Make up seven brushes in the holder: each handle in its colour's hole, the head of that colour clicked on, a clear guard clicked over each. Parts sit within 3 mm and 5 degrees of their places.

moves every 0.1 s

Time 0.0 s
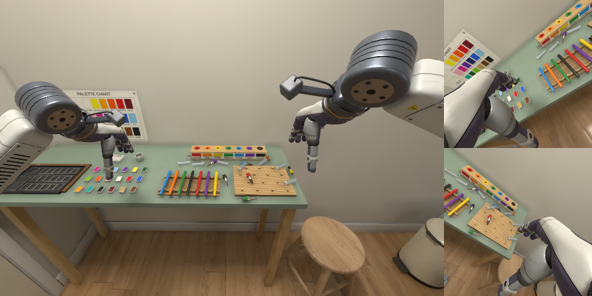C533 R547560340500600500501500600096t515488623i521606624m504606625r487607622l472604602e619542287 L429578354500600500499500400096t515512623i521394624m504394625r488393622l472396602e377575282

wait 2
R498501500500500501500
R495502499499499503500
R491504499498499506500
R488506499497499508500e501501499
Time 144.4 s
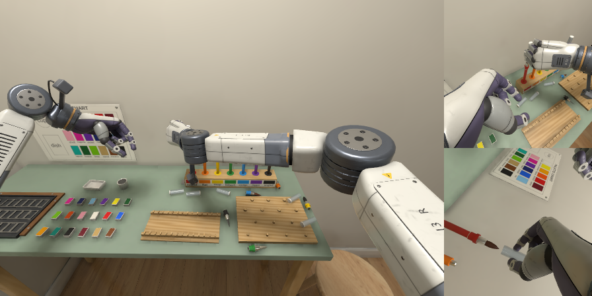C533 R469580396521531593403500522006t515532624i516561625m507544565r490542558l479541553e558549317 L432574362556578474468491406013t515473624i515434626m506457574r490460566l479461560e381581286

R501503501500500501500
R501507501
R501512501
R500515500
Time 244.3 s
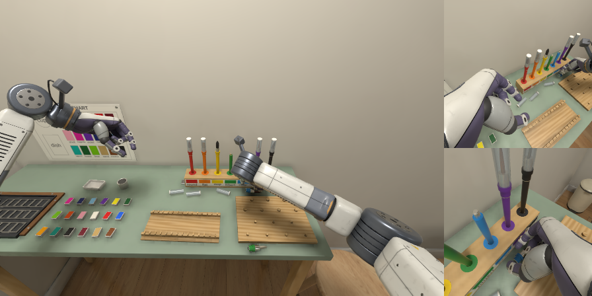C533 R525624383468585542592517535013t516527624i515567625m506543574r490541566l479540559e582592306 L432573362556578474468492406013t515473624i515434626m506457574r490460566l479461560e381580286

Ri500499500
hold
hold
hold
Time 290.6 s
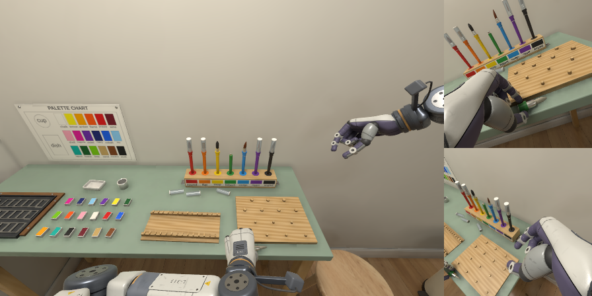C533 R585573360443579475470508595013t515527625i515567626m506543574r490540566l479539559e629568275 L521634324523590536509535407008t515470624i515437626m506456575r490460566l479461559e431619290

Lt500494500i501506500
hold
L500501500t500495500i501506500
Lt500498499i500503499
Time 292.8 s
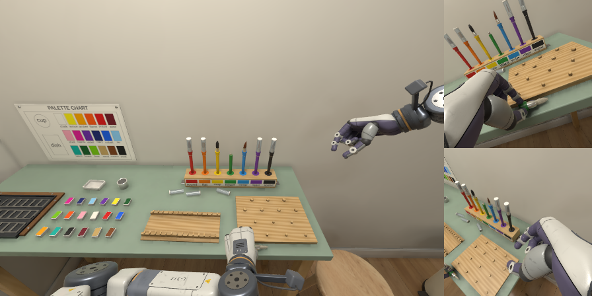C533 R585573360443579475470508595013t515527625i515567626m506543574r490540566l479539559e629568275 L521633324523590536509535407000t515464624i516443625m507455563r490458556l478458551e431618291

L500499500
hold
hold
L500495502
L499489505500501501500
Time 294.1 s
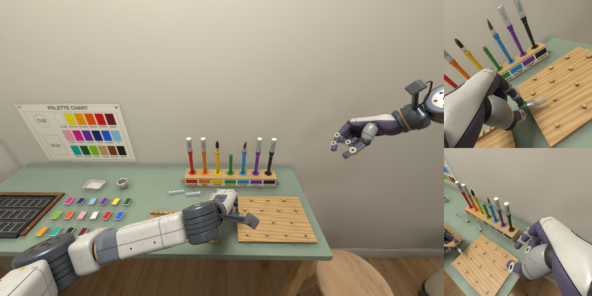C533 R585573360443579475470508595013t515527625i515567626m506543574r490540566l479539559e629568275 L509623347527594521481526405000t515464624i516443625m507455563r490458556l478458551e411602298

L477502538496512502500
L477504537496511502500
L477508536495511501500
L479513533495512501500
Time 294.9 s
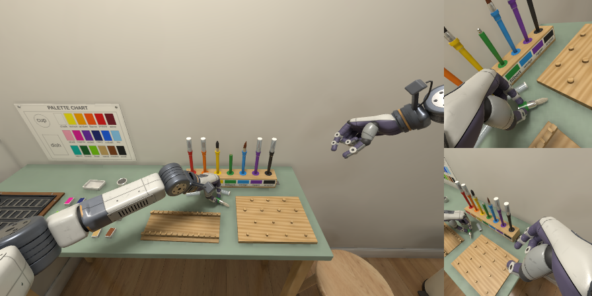C533 R585573360443579475470508595013t515527625i515567626m506543574r490540566l479539559e629568275 L495632369527596501452514413000t515464624i516443625m507455563r490458556l478458551e402591299

hold
hold
hold
Lt502493498i501508497r500499500
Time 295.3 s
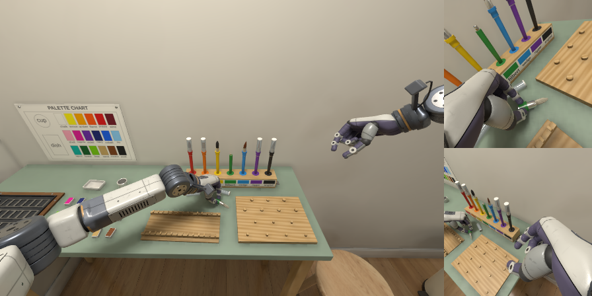C533 R585573360443579475470508595013t515527625i515567626m506543574r490540566l479539559e629568275 L495633369527596501452514413000t515464624i516443625m507455563r490458556l478458551e402591299

Lt500498499i500503499
Lt500501500i500499500r500501500
Lt500503500i500497500r500501500
Lt500504500i500495500
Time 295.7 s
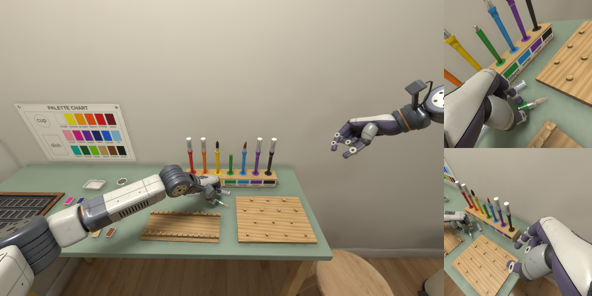C533 R585573360443579475470508595013t515527625i515567626m506543574r490540566l479539559e629568275 L495633369527596501452514413004t515467624i516440625m507455563r490458556l478458551e402591299

Lt500507500i499493500m500501505r500501504l500502504
Lt500505500m500501504l500501503
Lm500501507r500501507l501502506
L500499500
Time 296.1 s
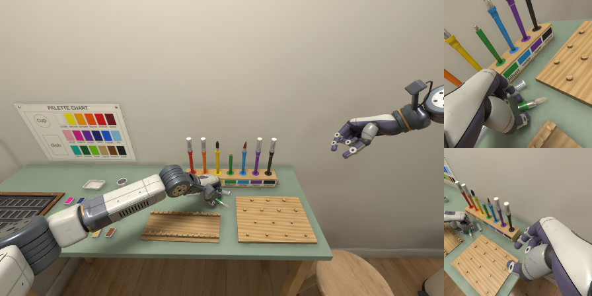C533 R585573360443579475470508595013t515527625i515567626m506543574r490540566l479539559e629568275 L495633369527596501452514413012t515472624i515434625m507456569r490460562l479461556e402591299

L501494500501500503500m500499504r500500504l500500503
L502488499503501507500m500500502l500500502
L504485498504501512500m500500502r500500502l500500502
L506485498505500516500m500500502
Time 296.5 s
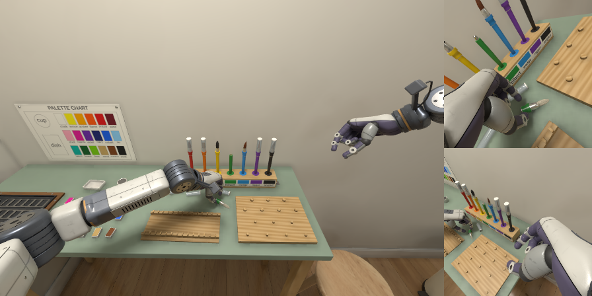C533 R585573360443579475470508595013t515527625i515567626m506543574r490540566l479539559e629568275 L496629368515599505450512414012t515472624i515434625m507456572r490460565l479461559e404588302

L507485497506500518500m500500502
L507485497507500518500
L508487496507500518500m499500501
L510489495506500519500
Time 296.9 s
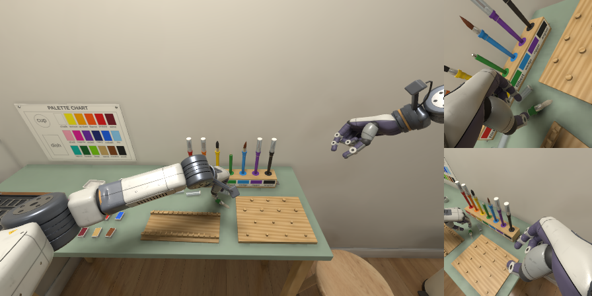C533 R585573360443579475470508595013t515527625i515567626m506543574r490540566l479539559e629568275 L498623367489598515448507415012t515472624i515434625m506456574r490460566l479461559e411582308

L510499495506500519500m500500501e526487514
L509508496506500518500e525492511
L506513497506500515500e523497508
L503514498504500512500
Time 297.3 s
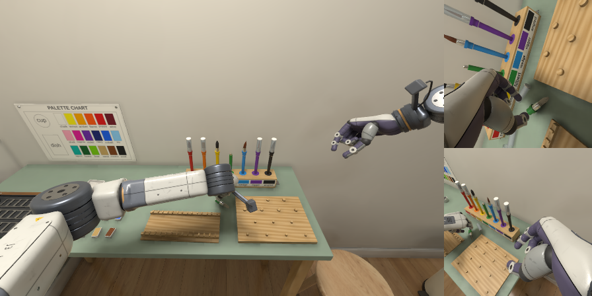C533 R585573360443579475470508595013t515527625i515567626m506543574r490540566l479539559e629568275 L500625366468592522447502415012t515472624i515434625m506456574r490460566l479461559e421579312

L501509499502500507500
L500504500501500503500
hold
L500500500
hold
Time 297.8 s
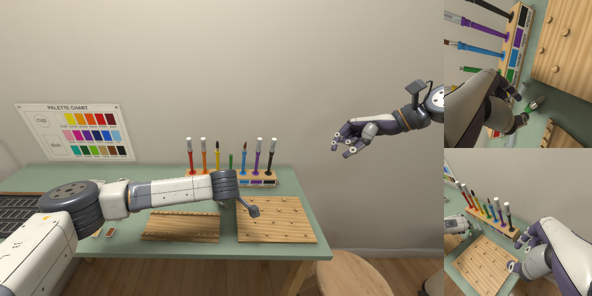C533 R585573360443579475470508595013t515527625i515567626m506543574r490540566l479539559e629568275 L500627366462590524447500415012t515472624i515434625m507456574r490460566l479461559e424579313

L501504500
L501510501
L501515501501500501500
L501516500
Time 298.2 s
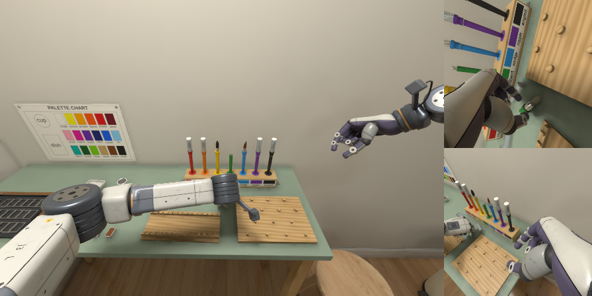C533 R585573360443579475470508595013t515527625i515567626m506543574r490540566l479539559e629568275 L500631366462589524447500415012t515472624i515434625m507456574r490460566l479461559e425581313

L500514500501500502500
L500511500
L500508500t500497501i500505500
hold
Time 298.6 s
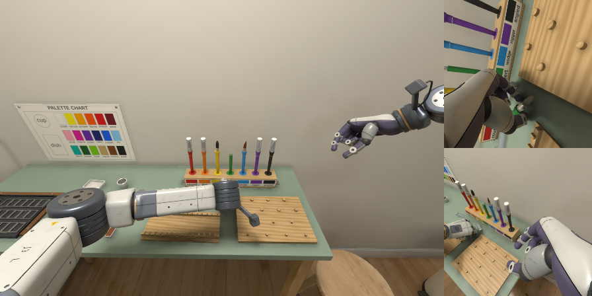C533 R585573360443579475470508595013t515527625i515567626m506543574r490540566l479539559e629568275 L500635367460588525447500415011t515471624i515435626m507456574r490460566l479461559e426583312

L500503500t500496500i500505500
Lt500494500i500506500
Lt501494500i501506500
Lt500495500i501507500
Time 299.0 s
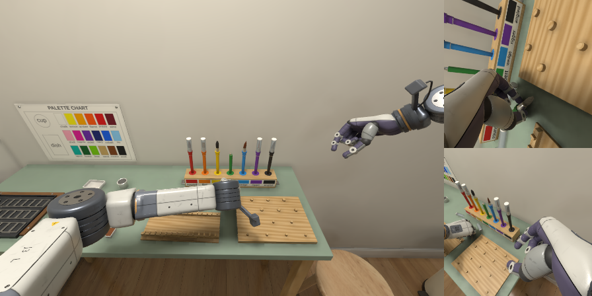C533 R585573360443579475470508595013t515527625i515567626m506543574r490540566l479539559e629568276 L501635367461588526447501415003t515466625i515440626m507456574r490460566l479461559e426583312

Li501508499
Lt500495498i501507497
L498499499500499499500t501489496i502512495m500500497r500500498l500500498
L498492499500497498500t502484494i503517493r500500497l501500497
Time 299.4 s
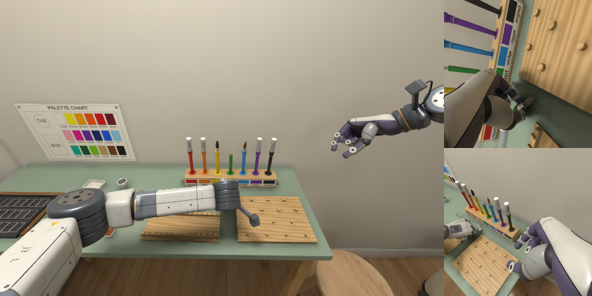C533 R585573360443579475470508595013t515527625i515567626m506543574r490540566l479539559e629568275 L500635366461589525448501415001t515465624i516442626m507456573r490460565l478461558e426583312

L499484500502495494500t502486495i503514495m500500497
L499479500504492490500t501491497i501509497m500500497r500500497l501499497
L499480499506490487500t501493498i501507498m500500497r500500497e489500497
L498481500506489486500m500500497l500500498e490500497
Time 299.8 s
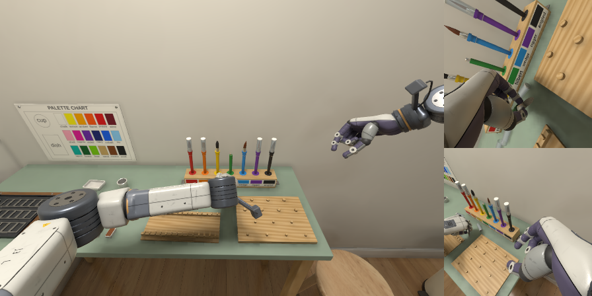C533 R585573360443579475470508595013t515527625i515567626m506543574r490540566l479539559e629568275 L500627366471592527459514410002t515466624i516442626m507456569r491460561l479460555e423583311

L499481501506489485500m500500497r500500497l500500498
L499481500506489485500m500500497
L499481500506489485500
L500481500506489485500m500500498r499499499l500499499
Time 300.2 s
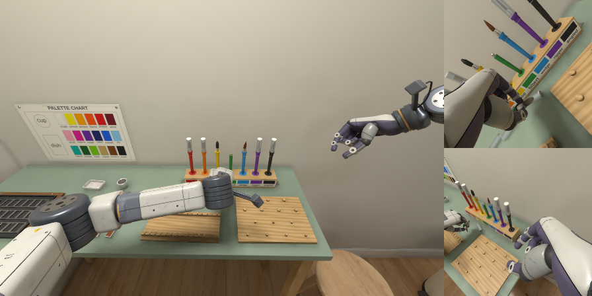C533 R585573360443579475470508595013t515527625i515567626m506543574r490540566l479539559e629568275 L501619367487594532478529407002t515466624i516442626m507456566r491460559l479460553e420585310

L500481501506489485500
L500482501506489486500
L500482501507489486500
L500482501507489486500e500506498
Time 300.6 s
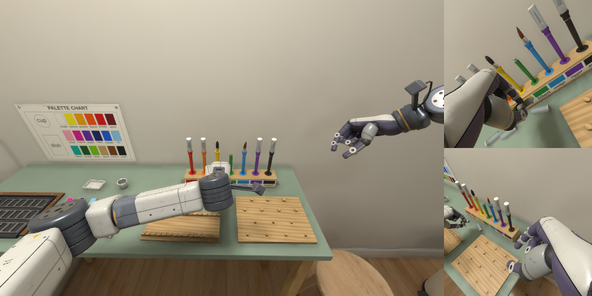C533 R585573360443579475470508595013t515527625i515567626m506543574r490540566l479539559e629568275 L501611367501592540500540408002t515466624i516442626m507456565r490459558l478459553e419588308

L500482501506489485500e502505499
L501481501506489485500e504505499
L502482502506489485500e506506499
L502483503506489485500
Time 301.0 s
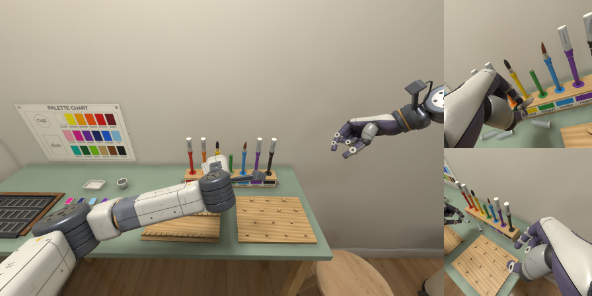C533 R585573360443579475470508595013t515527625i515567626m506543574r490540566l479539559e629568275 L502604368514586548524545414002t515466624i516442626m507456565r490459558l478459553e420590308

L502483503506489485500
L503483503507489486500
L503484505507489486500
L504485506506489485500
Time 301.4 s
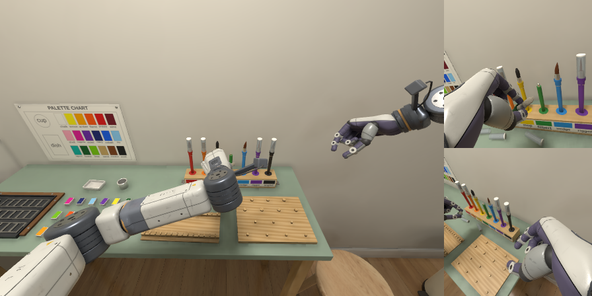C533 R585573360443579475470508595013t515527625i515567626m506543574r490540566l479539559e629568275 L503596371523577559546545423002t515466624i516442626m507456565r490459558l478459553e425594308

L503485508506489485500
L504486509506489485500e515503502
L504488511506489485500
L505490513506489486500
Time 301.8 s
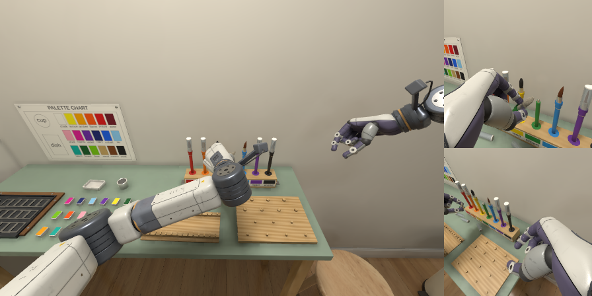C533 R585573360443579475470508595013t515527625i515567626m506543574r490540566l479539559e629568275 L505590375528566569566538436002t515466624i516442626m507456565r490459558l478459553e431596308

L505493514506489486500
L504496515507489485500
L504499517507488485500
L504501518506488485500e520504499
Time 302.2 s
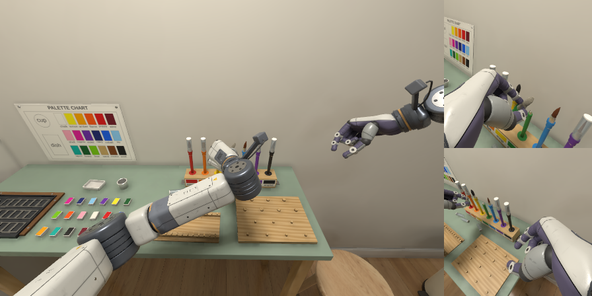C533 R585573360443579475470508595013t515527625i515567626m506543574r490540566l479539559e629568275 L507588382529553579583528451002t515466624i516442626m507456565r490459558l478459553e439598307

L504504517506489485500t502492498r500499500e519503499
L503505517507489485500
L502507517507489485500
L502507517506489485500e520501498
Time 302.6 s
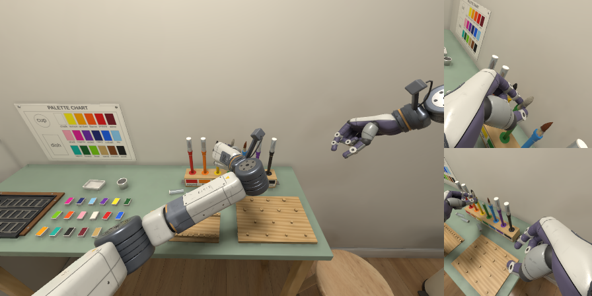C533 R585573360443579475470508595013t515527625i515567626m506543574r490540566l479539559e629568275 L508590390526540588594512467002t516466624i516442626m507456565r490458558l478459553e448600307

L502508516505490487500e516495501
L501508515505492489500e512490505
L500507511504494492500e507491505
L500503506
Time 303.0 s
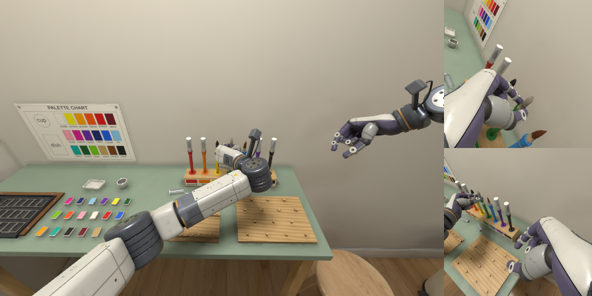C533 R585573360443579475470508595013t515527625i515567626m506543574r490540566l479539559e629568275 L508593395521531593598500478002t516466624i516442626m507456565r490458558l478459553e453597308

hold
hold
hold
L499502500498500500500
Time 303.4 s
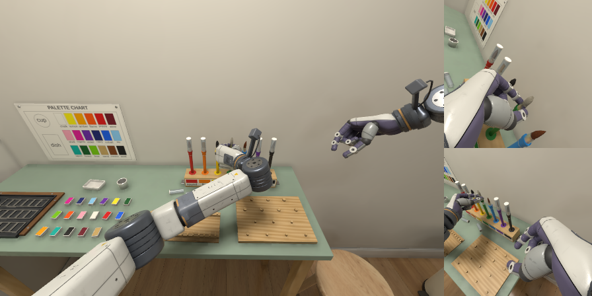C533 R585573360443579475470508595013t515527625i515567626m506543574r490540566l479539559e629568275 L508592395521531593598500478002t516466624i516442626m507456565r490458558l478459553e453597308

L499504501497500501500e498494503
L500505501e497492504
L500505501e497494503
L500507500500500502500
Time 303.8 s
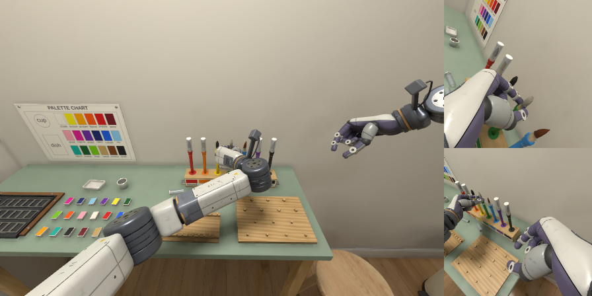C533 R585573360443579475470508595013t515527625i515567626m506543574r490540566l479539559e629568275 L508595396521533592598501478002t516465624i516442626m507456565r490458558l478459553e452595309

L500505500500500503500
L501504499500500503500
Lt499491497i501509497r500499499
Lt499489497i501511497m500499499l500500499
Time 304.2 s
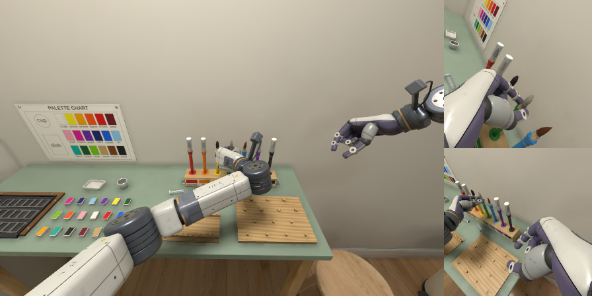C533 R585573360443579475470508595013t515527625i515567626m506543574r490540566l479539559e629568276 L508595396519533592598504478001t517465624i516442626m507456565r490458558l478459552e452595309

Lt499488496i502513496m500499498r500499498l500499499
Lt499487496i502514495
L500505501500500501500t500484494i503517493
L501508501500500502500t500483494i503517493e499498501
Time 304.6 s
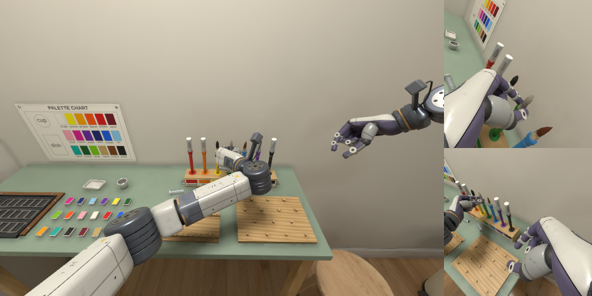C533 R585573360443579475470508595013t515527625i515567626m506543574r490540566l479539559e629568276 L508596396519533593597505478001t517465624i516443626m507455563r490457556l478458551e452595309

L501512501500500505500t499483494e499496502
L501514501501500507500l500500499e499496502
L501517501501500509500e500497501
L501519501500500509500e501497501
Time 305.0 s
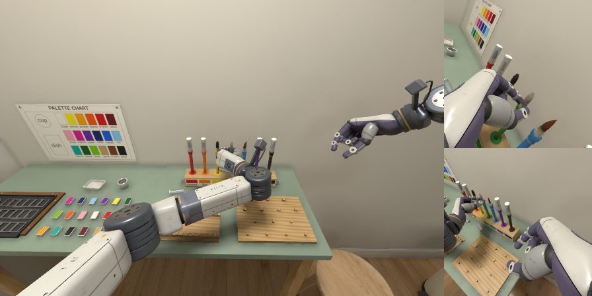C533 R585573361443579476470508595013t515527625i515567626m506543574r490540566l479539559e629568276 L508597396516531594597515479000t521464624i517442626m507455563r490457556l478458551e452593311

L501518502499500507500e502499500
L501517502e502502499
L500512502497500500500
L499508502496500496500
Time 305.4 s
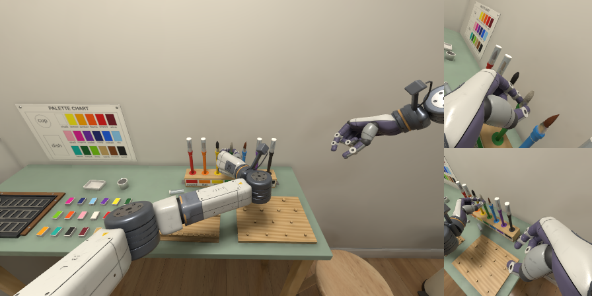C533 R585573361443579476470508595013t515527625i515567626m506543574r490540566l479539559e629568276 L508599396515531594596518479000t522463624i517441626m507455563r490457556l478458551e452592312

L499506503496500495500
hold
L500507501498500499500t496485495i502519493
hold
